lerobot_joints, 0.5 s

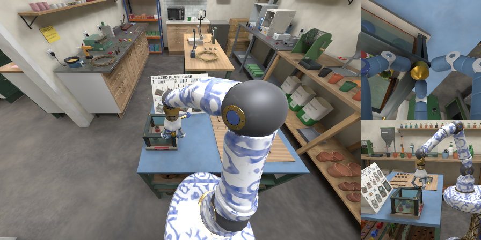R joints -9 13 23 115 -6 53 -145, 397 188 1045, -1 0 -100, -100 0 1, 31, tips 0 -24 132, 21 11 132, -20 12 132. Torso joints 583. Base. Head 0 49. Camera 18 151 1604, 66 0 -75, 0 -100 0
{"j1.pos": -8.7, "j2.pos": 13.4, "j3.pos": 23.0, "j4.pos": 114.9, "j5.pos": -6.3, "j6.pos": 53.2, "j7.pos": -145.0, "grip.pos": 22, "thumb_x.pos": 0.0, "thumb_y.pos": -23.7, "thumb_z.pos": 132.4, "index_x.pos": 20.6, "index_y.pos": 11.3, "index_z.pos": 132.2, "middle_x.pos": -19.8, "middle_y.pos": 11.8, "middle_z.pos": 132.3, "t1.pos": 582.6, "forward.pos": 0.0, "left.pos": 0.0, "turn_left.pos": 0.0, "pan.pos": 0.0, "tilt.pos": 48.7}

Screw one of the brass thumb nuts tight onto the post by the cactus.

{"j1.pos": -5.3, "j2.pos": 13.7, "j3.pos": 26.7, "j4.pos": 114.9, "j5.pos": -7.1, "j6.pos": 53.1, "j7.pos": -168.2, "grip.pos": 21, "thumb_x.pos": 0.0, "thumb_y.pos": -23.6, "thumb_z.pos": 132.4, "index_x.pos": 20.7, "index_y.pos": 11.5, "index_z.pos": 132.1, "middle_x.pos": -19.3, "middle_y.pos": 12.1, "middle_z.pos": 132.3, "t1.pos": 582.6, "forward.pos": 0.0, "left.pos": 0.0, "turn_left.pos": 0.0, "pan.pos": -0.1, "tilt.pos": 48.7}
